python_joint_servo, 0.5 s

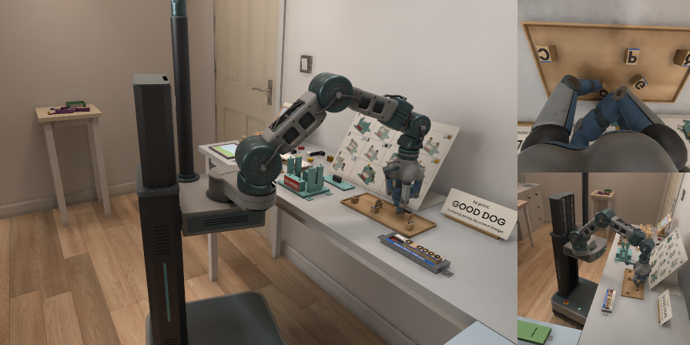R joints 76 -72 39 77 0 63 -67, 565 -193 33, 0 0 -100, 45 89 0, 20, tips 0 -19 158, -23 0 94, 0 20 158, 16 0 122. Torso joints 498. Base. Camera -178 -1048 528, 28 89 -36, 96 -29 2
arm.servo_j([1.323, -1.254, 0.683, 1.351, 0.000, 1.108, -1.171])
arm.gripper.move(0.020)
arm.move_thumb(0.000, -0.019, 0.158)
arm.move_index(-0.023, 0.000, 0.094)
arm.move_middle(0.000, 0.020, 0.158)
arm.move_ring(0.016, 0.000, 0.122)
torso.move(0.498)
base.move(0.000, 0.000, 0.000)

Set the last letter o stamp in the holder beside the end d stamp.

arm.gripper.move(0.003)
arm.move_thumb(0.000, -0.013, 0.154)
arm.move_index(-0.023, 0.000, 0.098)
arm.move_middle(0.000, 0.010, 0.153)
arm.move_ring(0.025, 0.000, 0.106)
